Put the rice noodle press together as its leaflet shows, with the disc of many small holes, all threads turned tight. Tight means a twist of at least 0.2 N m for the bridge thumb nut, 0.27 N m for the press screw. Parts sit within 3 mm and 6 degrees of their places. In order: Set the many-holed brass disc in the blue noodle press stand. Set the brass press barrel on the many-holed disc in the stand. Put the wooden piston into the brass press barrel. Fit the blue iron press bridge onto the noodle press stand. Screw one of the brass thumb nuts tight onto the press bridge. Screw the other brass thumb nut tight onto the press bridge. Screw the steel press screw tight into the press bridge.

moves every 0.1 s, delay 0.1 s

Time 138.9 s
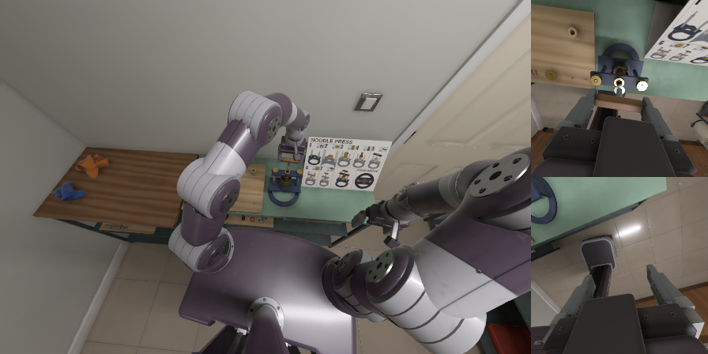C559 R590659293500600500597500478094e567542266 L527663368500600500599500486079e496566321

L498500500
hold
L499499499
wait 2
L499504498501500500500
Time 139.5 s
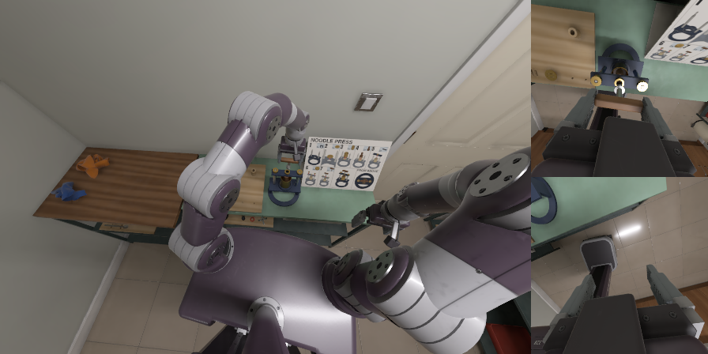C559 R590659293500600500597500478094e567542265 L527663368500600500599500486079e496566321

L498509497
L498510497501500499500
L498508498
L499506499
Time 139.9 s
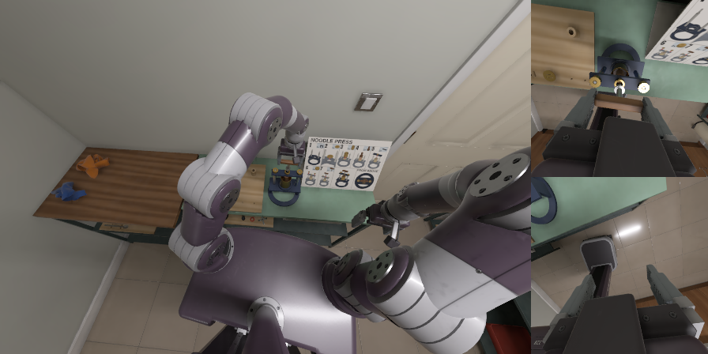C559 R590659293500600500597500478094e567542265 L527666367500600501599500486079e496567321

L499505500
hold
L499501498
hold
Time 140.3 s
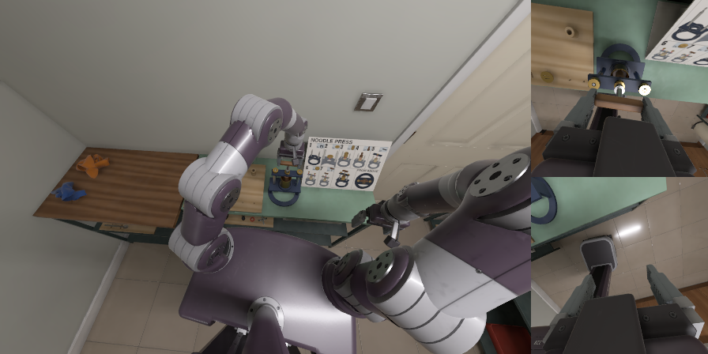C559 R590659293500600500597500478094e567542265 L527668367500600501599500486079e496568322

hold
L499501499500521500500
L498501499501543500500
L498501499501551500500
L498501499500551501500
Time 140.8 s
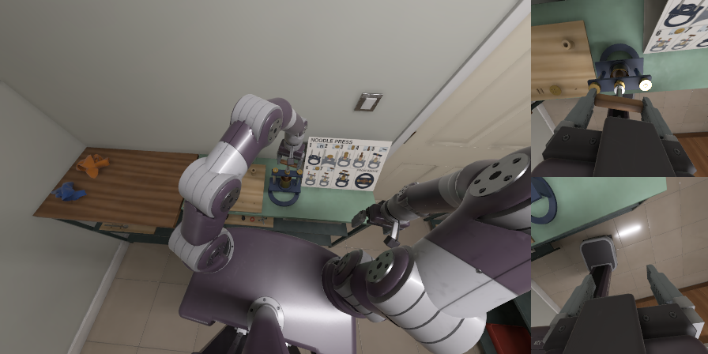C559 R590659293500600500597500478094e567542266 L527668368500600501590500456079e496568322

L498501499500552501500
L498501499501552500500
L498501499501552501500
L498500500501552501500
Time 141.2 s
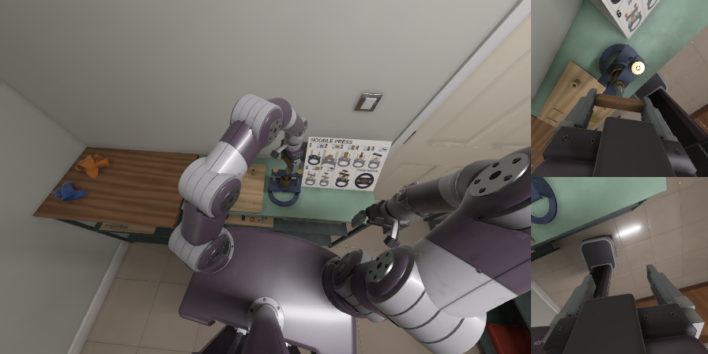C559 R590659293500600500597500478094e567542266 L527669368501600501535501406079e496568322

L498500500501551501500
L498500500501548500500
L498500500501531500500
hold
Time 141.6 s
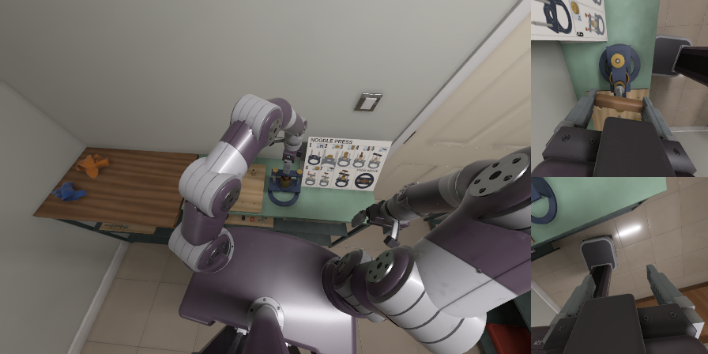C559 R590659293500600500597500478094e566542266 L527669368501600501461501408079e496568323

hold
hold
L498500500501500500515
hold
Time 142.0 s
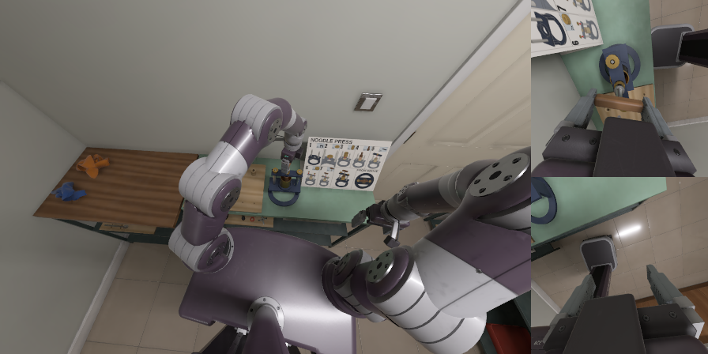C559 R590659293500600500597500478094e566542266 L527669368500600501453501412079e496569323

hold
hold
L495499501
L488498506
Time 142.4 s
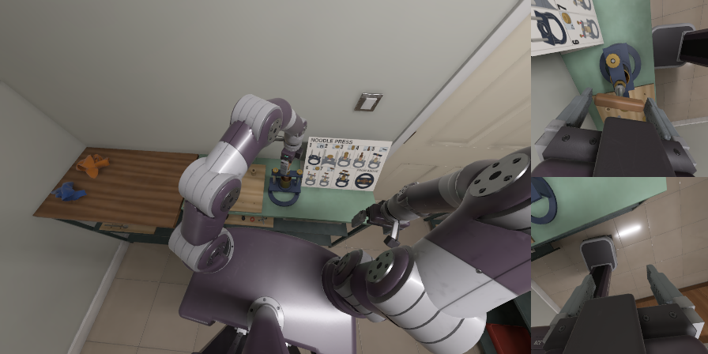C559 R590659293500600500597500478094e567542265 L527669368500600501453501412094e496568322

L483498505
L482499499
L484499491
L487499485
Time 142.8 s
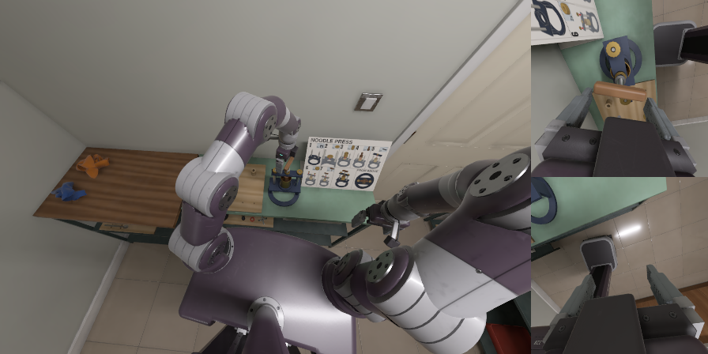C559 R590659293500600500597500478094e567542265 L521669369501600501453502412094e493567323

L500499485
L519500489
L528500488
L526500481
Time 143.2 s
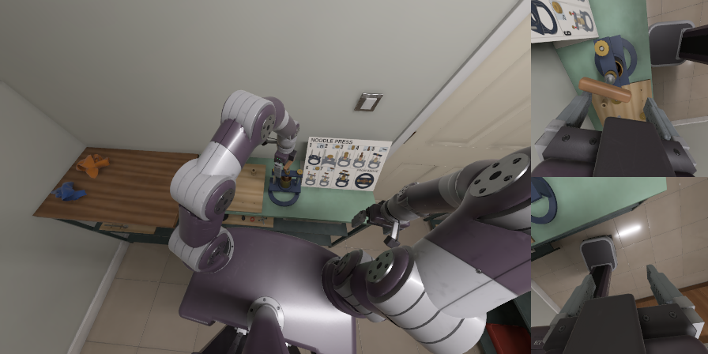C559 R591659293500600500597500478094e567542266 L522669364500600502453502412094e494565320

L515500474
L503500469
L491500471
L480500475
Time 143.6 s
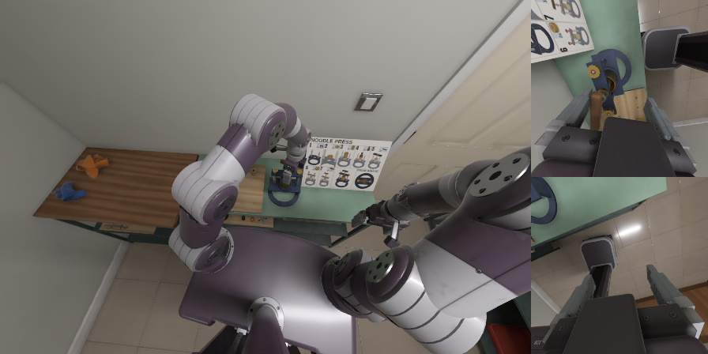C559 R590659293500600500597500478094e566542265 L529669354500600502453502412094e497564315

L472499484
L468500496
L471500508
L476500518
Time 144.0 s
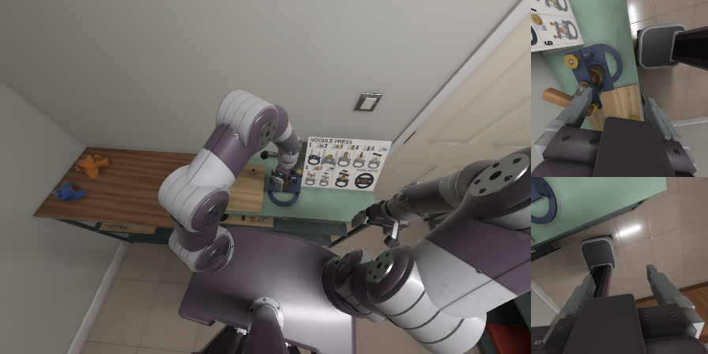C559 R590659293500600500597500478094e566542266 L519670348501600502452502412094e492559312

L485500525
L496500529
L508499528
L518499523
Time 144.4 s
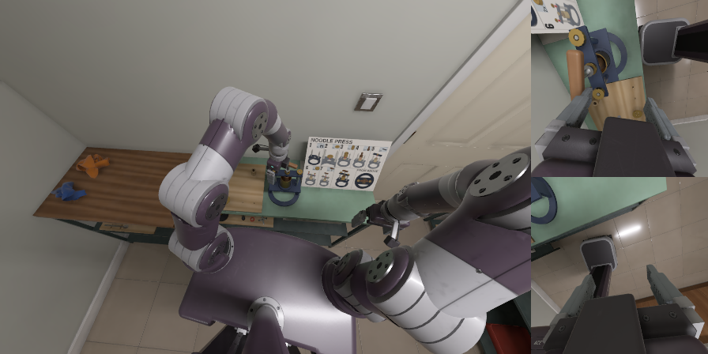C559 R591659293500600500597500478094e567542266 L513670358501600501452501412093e489561318

L525500514
L529500503
L528500491
L523500480
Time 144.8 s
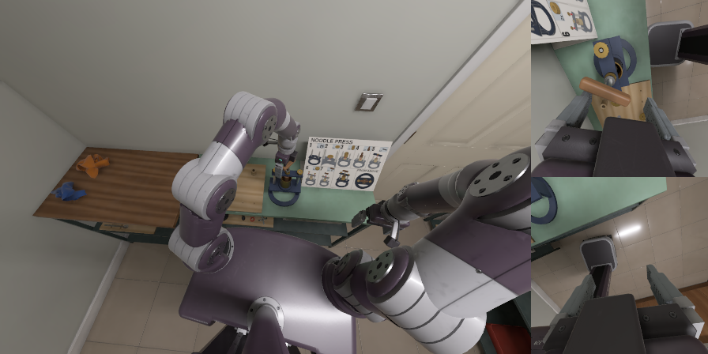C559 R591659293500600500597500478094e567542265 L523670364500600501453501412094e495566321

L513500473
L502499469
L490499471
L479500476
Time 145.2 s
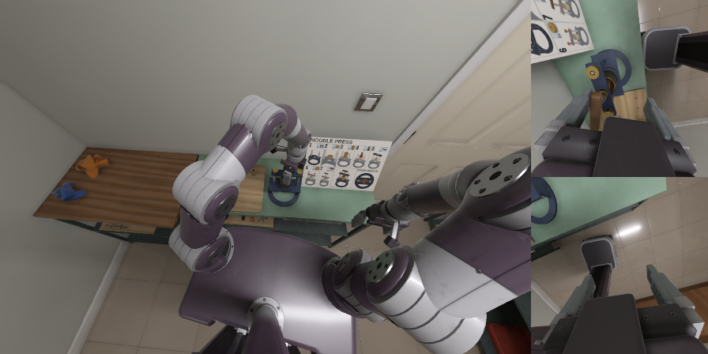C559 R590659293500600500597500478094e566542265 L529670354500600502453502412094e497564315

L472500485
L468500495
L470500507
L476499518
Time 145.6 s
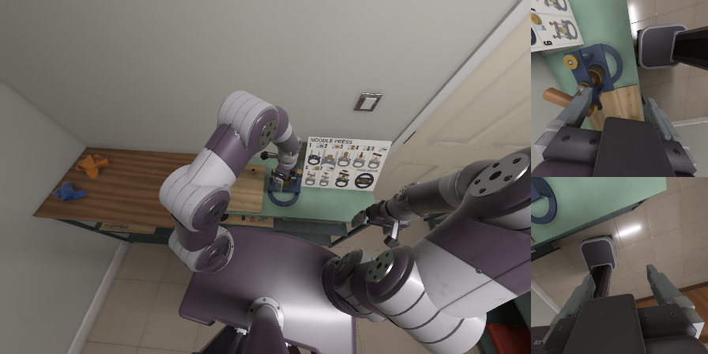C559 R590659293500600500597500478094e566542266 L519671348501600502452502412094e492560313

L485499526
L497500529
L508501527
L518500523
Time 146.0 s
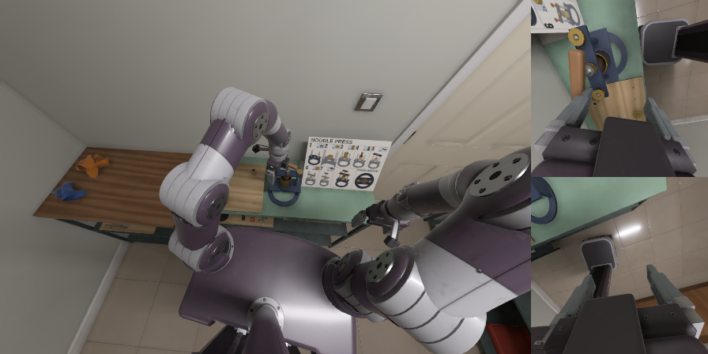C559 R591659293500600500597500478094e567542266 L513671358501600501452501412093e489562318

L526500514
L530500502
L527500490
L522500480
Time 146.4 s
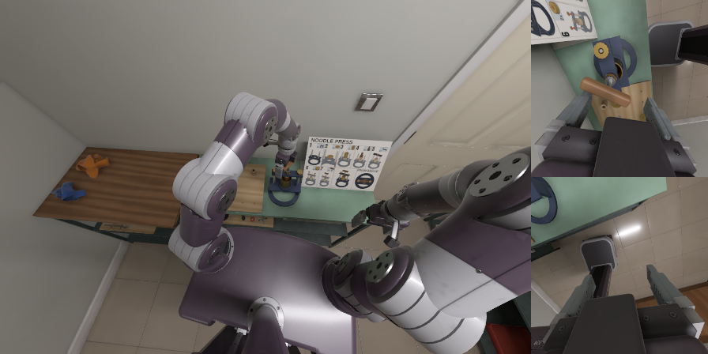C559 R591659293500600500597500478094e567542265 L523671364500600501453501412094e495567321

L513500472
L501499469
L490499471
L479500476
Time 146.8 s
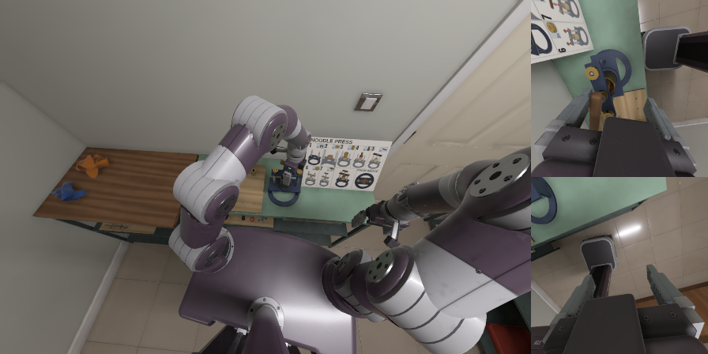C559 R590659293500600500597500478094e566542265 L529671354500600502453502412094e498565315

L472500485
L468499496
L470500508
L475500518
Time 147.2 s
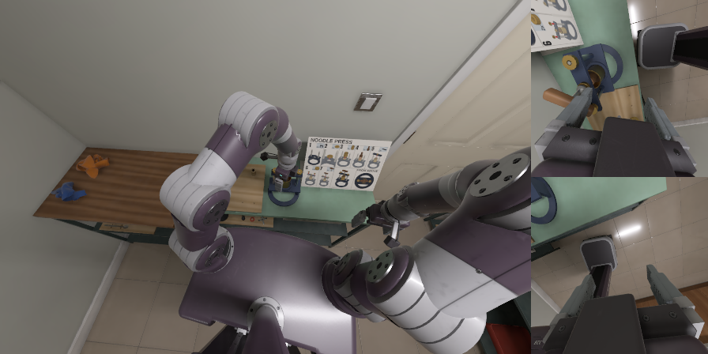C559 R590659293500600500597500478094e566542266 L519671349501600502452502412094e492560313

L485500525
L497500529
L509500528
L519500523
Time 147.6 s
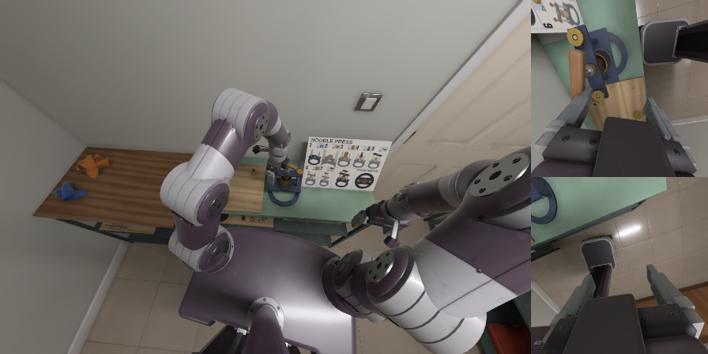C559 R591659293500600500597500478094e567542266 L513672358501600501452501412093e490563319

L526500513
L529500502
L527500490
L522499479
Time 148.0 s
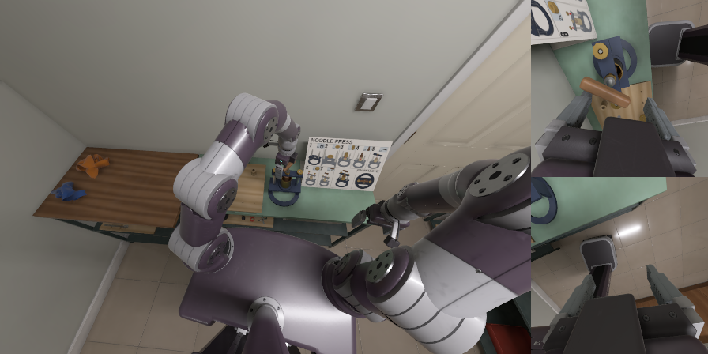C559 R591659293500600500597500478094e567542265 L523672364500600501453501412093e495567321

L512500472
L501500469
L489500471
L478500476
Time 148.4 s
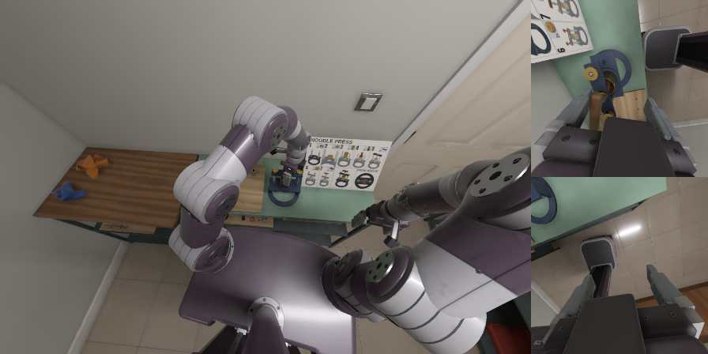C559 R590659293500600500597500478094e566542265 L529672354500600502453502412094e498565316

L481499485
L495499496
L508499509
L514500520
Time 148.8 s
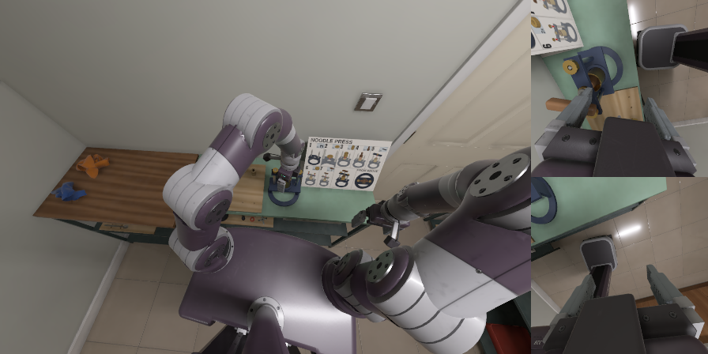C559 R591659293500600500597500478094e567542266 L524672348501600502453502412094e496562313

L516500527
L516499530500500500500
L511499527
L502499522
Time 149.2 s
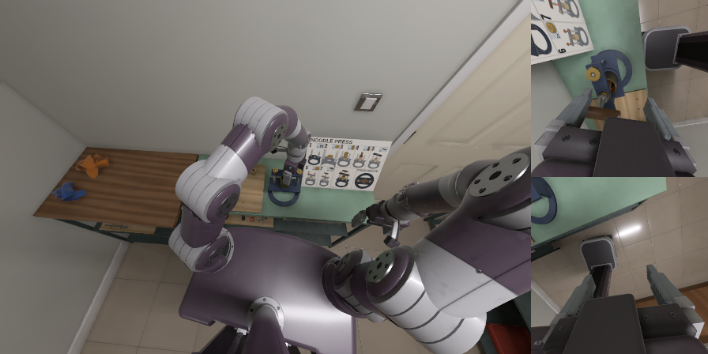C559 R590659293500600500597500478094e566542265 L530672359500600501453501412094e499568319

L493499516
L486499512
L486499508
hold
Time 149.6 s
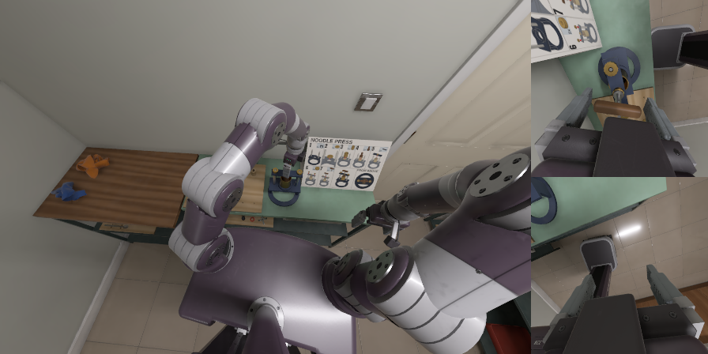C559 R590659293500600500597500478094e566542265 L529672367500600501453501412094e498571323

hold
L499499499
hold
L499499499500500500477
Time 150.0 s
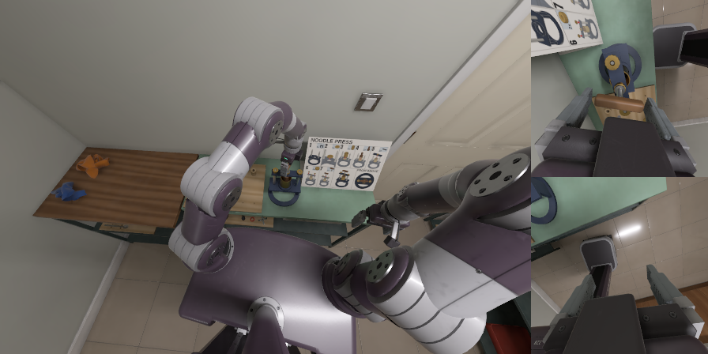C559 R590659293500600500597500478094e567542265 L527672368500600501453501412094e497570323

hold
hold
hold
L499499499500511500500
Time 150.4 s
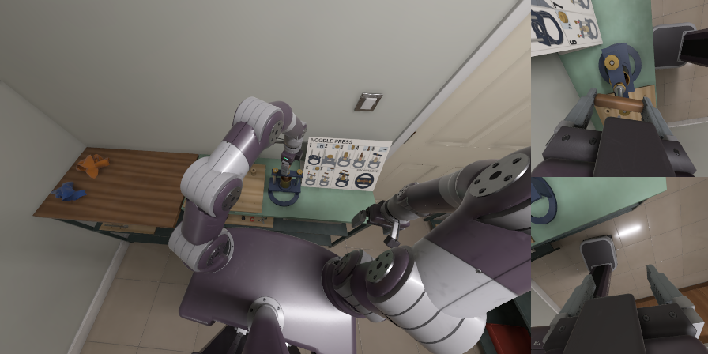C559 R590659293500600500597500478094e567542266 L527672368500600501453501412079e497571323

L499499499500532500500
L499499499500546500500
L499499499500550500500
L499499499500545500500
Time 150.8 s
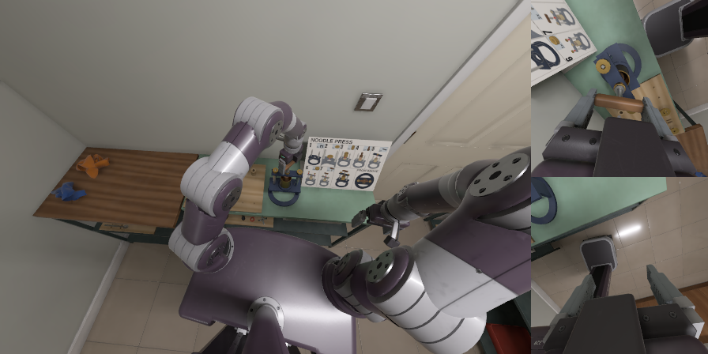C559 R590659293500600500597500478094e567542265 L527672368500600501422501438079e497570323

L499499499500535500500
L499499499500526500500
L499499499500520500500
L499499499500516500500
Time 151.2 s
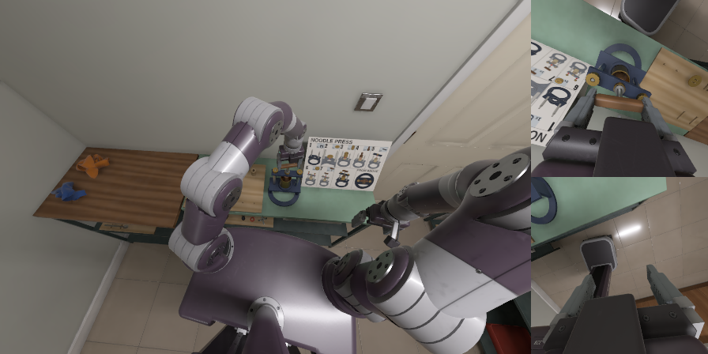C559 R590659293500600500597500478094e567542265 L527672368500600501401500488079e497571323

L499499499500513500500
L499499499500509500500
hold
hold
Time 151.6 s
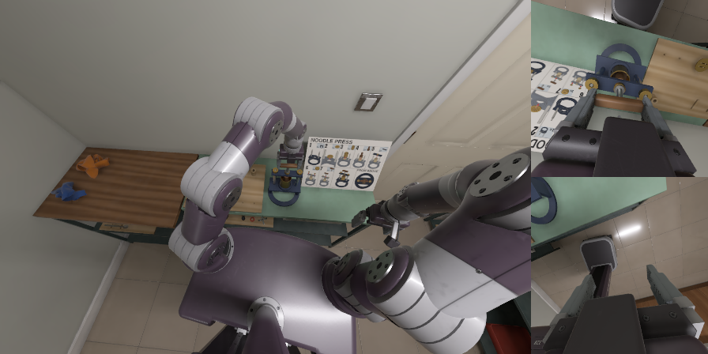C559 R590659293500600500597500478094e567542265 L527672368500600501400500505079e497571323

L499499499500502500500
hold
L499499499500502500515
hold
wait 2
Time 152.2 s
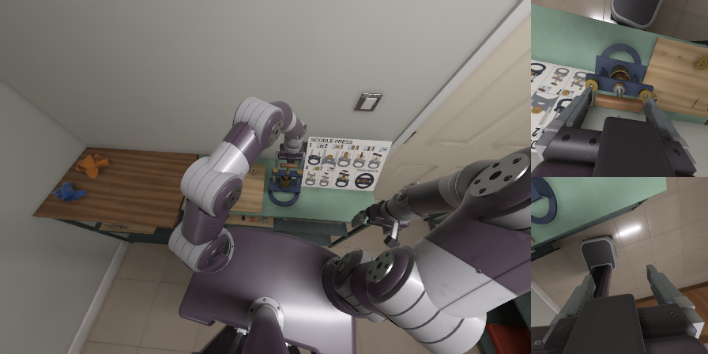C559 R590659293500600500597500478094e567542265 L527672368500600501400500507094e497571323

L499494499
L499486499
L498479498
L496474496
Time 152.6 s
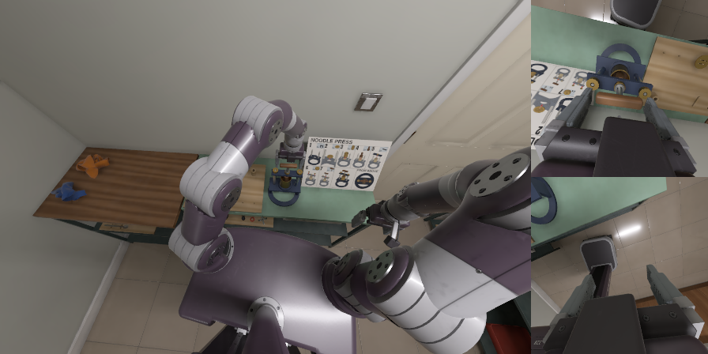C559 R590659293500600500597500478094e567542265 L527670367500600501400500508094e497569322

L492476489
L485483479
L478490469
L473495463
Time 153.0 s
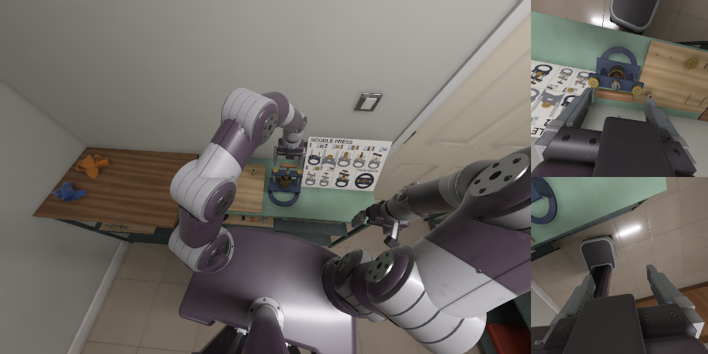C559 R590659293500600500597500478094e567542265 L524661363501600501400500508094e493561317

L473498461
L474499463
Re500501500 L478500469e489485484
L483500477
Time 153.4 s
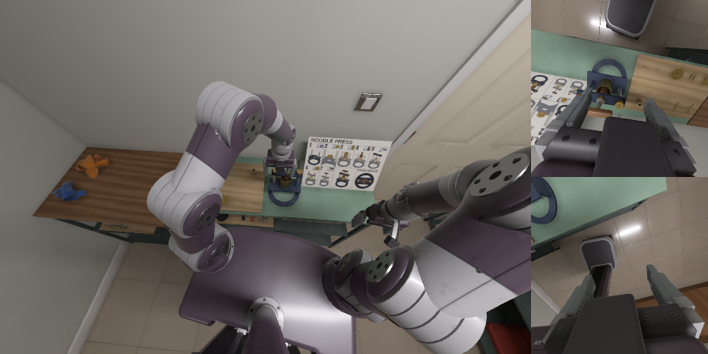C559 R591659293500600500597500478094e567542266 L513660348501600502400501508094e486553307

L490499486
hold
L499500498
L499500499
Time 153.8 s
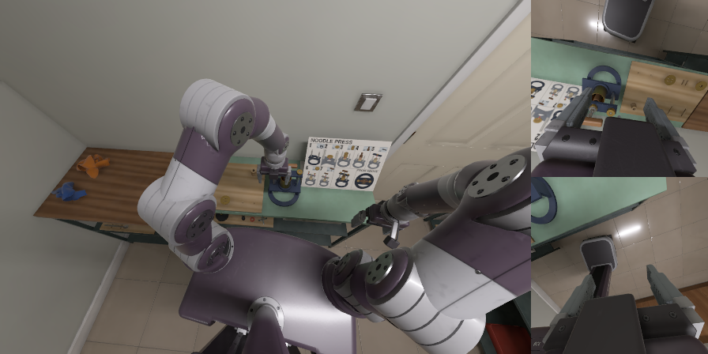C559 R591659293500600500597500478094e567542266 L509660341501600501400500508094e484550304

hold
hold
hold
hold
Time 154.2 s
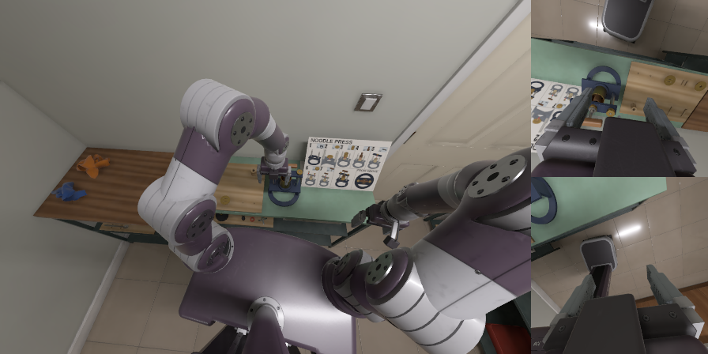C559 R590659293500600500597500478094e567542266 L509660341500600501400500508094e484550304

hold
hold
hold
hold
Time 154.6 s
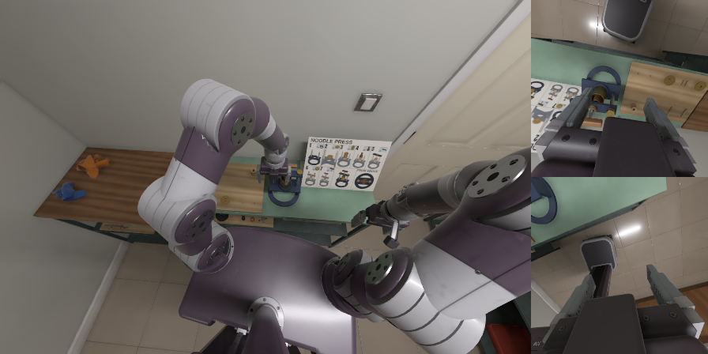C559 R590659293500600500597500478094e567542266 L509660341500600501400500508094e484550304

done
